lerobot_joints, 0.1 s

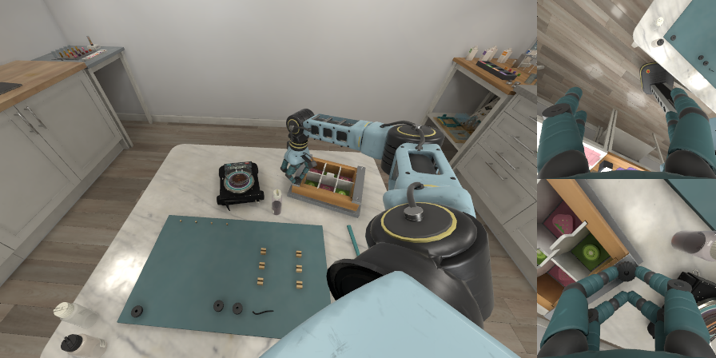R joints 56 73 -68 75 -96 77 102, 461 -514 93, 0 0 -100, 20 98 0, 19, tips 19 -17 130, 19 18 131, -19 7 127, -19 -4 127. L joints 169 69 -135 102 121 -115 109, 359 370 475, 0 0 -100, -19 -98 0, 112, tips 19 66 131, 19 -66 131, -19 -66 131, -19 66 131. Torso joints 811. Base. Head -43 46. Camera 113 -56 652, 51 -48 -71, -68 -73 0
{"right_j1.pos": 55.7, "right_j2.pos": 72.7, "right_j3.pos": -68.2, "right_j4.pos": 74.6, "right_j5.pos": -96.4, "right_j6.pos": 76.8, "right_j7.pos": 102.3, "right_grip.pos": 17, "right_thumb_x.pos": 18.7, "right_thumb_y.pos": -17.4, "right_thumb_z.pos": 130.3, "right_index_x.pos": 18.6, "right_index_y.pos": 17.9, "right_index_z.pos": 131.0, "right_middle_x.pos": -18.6, "right_middle_y.pos": 7.0, "right_middle_z.pos": 127.4, "right_ring_x.pos": -18.6, "right_ring_y.pos": -4.2, "right_ring_z.pos": 127.1, "left_j1.pos": 169.4, "left_j2.pos": 68.6, "left_j3.pos": -134.8, "left_j4.pos": 102.4, "left_j5.pos": 120.6, "left_j6.pos": -115.4, "left_j7.pos": 109.1, "left_grip.pos": 100, "left_thumb_x.pos": 18.6, "left_thumb_y.pos": 66.1, "left_thumb_z.pos": 131.0, "left_index_x.pos": 18.6, "left_index_y.pos": -66.1, "left_index_z.pos": 131.0, "left_middle_x.pos": -18.6, "left_middle_y.pos": -66.1, "left_middle_z.pos": 131.1, "left_ring_x.pos": -18.6, "left_ring_y.pos": 66.1, "left_ring_z.pos": 131.0, "t1.pos": 810.6, "forward.pos": 0.0, "left.pos": 0.0, "turn_left.pos": 0.0, "pan.pos": -43.0, "tilt.pos": 45.5}

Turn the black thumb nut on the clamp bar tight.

{"right_j1.pos": 54.1, "right_j2.pos": 74.1, "right_j3.pos": -67.1, "right_j4.pos": 74.8, "right_j5.pos": -96.2, "right_j6.pos": 76.0, "right_j7.pos": 138.1, "right_grip.pos": 4, "right_thumb_x.pos": 18.8, "right_thumb_y.pos": -1.2, "right_thumb_z.pos": 124.3, "right_index_x.pos": 18.6, "right_index_y.pos": -7.1, "right_index_z.pos": 119.9, "right_middle_x.pos": -18.6, "right_middle_y.pos": -5.1, "right_middle_z.pos": 121.3, "right_ring_x.pos": -18.6, "right_ring_y.pos": 7.0, "right_ring_z.pos": 120.9, "left_j1.pos": 169.4, "left_j2.pos": 68.6, "left_j3.pos": -134.7, "left_j4.pos": 102.4, "left_j5.pos": 120.6, "left_j6.pos": -115.4, "left_j7.pos": 109.1, "left_grip.pos": 100, "left_thumb_x.pos": 18.6, "left_thumb_y.pos": 66.1, "left_thumb_z.pos": 131.0, "left_index_x.pos": 18.6, "left_index_y.pos": -66.1, "left_index_z.pos": 131.0, "left_middle_x.pos": -18.6, "left_middle_y.pos": -66.1, "left_middle_z.pos": 131.1, "left_ring_x.pos": -18.6, "left_ring_y.pos": 66.1, "left_ring_z.pos": 131.0, "t1.pos": 810.6, "forward.pos": -0.1, "left.pos": 0.1, "turn_left.pos": 0.0, "pan.pos": -43.0, "tilt.pos": 45.5}
